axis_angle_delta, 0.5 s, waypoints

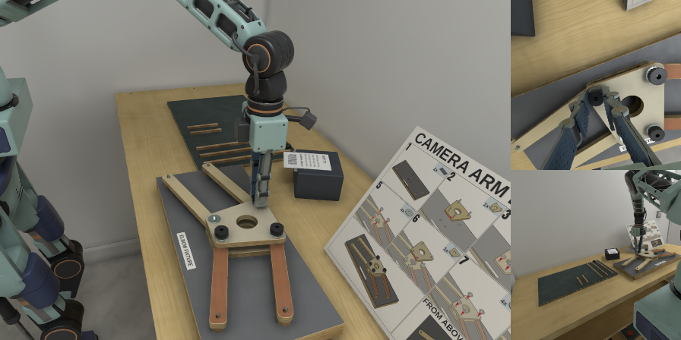R 548 -333 99, 0 0 -100, -10 -100 0, 22. Base. Camera 302 -897 541, 33 78 -53, 93 -36 5

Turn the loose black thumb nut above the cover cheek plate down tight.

position: -0.1 0.1 0.0; rotation: 0.00 0.00 1.00 57.8; gripper: 3.7
base: 0.0 0.0 0.0
